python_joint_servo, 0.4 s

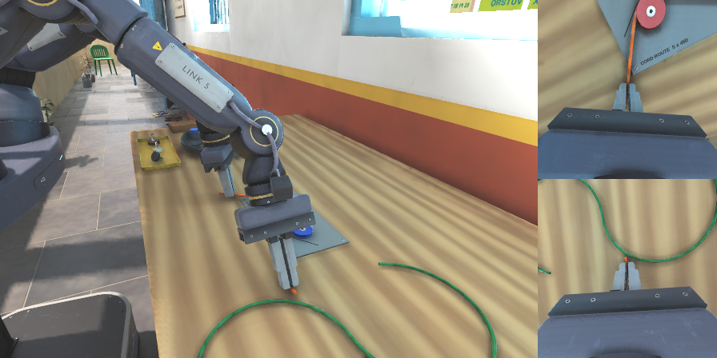R joints 8 59 -22 65 -35 42 94, 603 -476 23, 10 -44 -89, -99 -6 -8, 4. L joints -33 80 0 51 -24 52 21, 574 -157 21, 16 -6 -99, -44 -90 -1, 4. Torso joints 523. Camera 462 -816 367, 27 86 -43, 95 -30 1
right.servo_j([0.141, 1.038, -0.387, 1.132, -0.618, 0.729, 1.635])
right.gripper.move(0.004)
left.servo_j([-0.582, 1.398, -0.004, 0.892, -0.414, 0.911, 0.364])
left.gripper.move(0.004)
torso.move(0.523)

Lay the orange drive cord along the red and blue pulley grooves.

right.servo_j([0.206, 1.112, -0.317, 0.949, -0.613, 0.777, 1.445])
right.gripper.move(0.000)
left.servo_j([-0.579, 1.395, -0.002, 0.899, -0.412, 0.909, 0.363])
left.gripper.move(0.000)
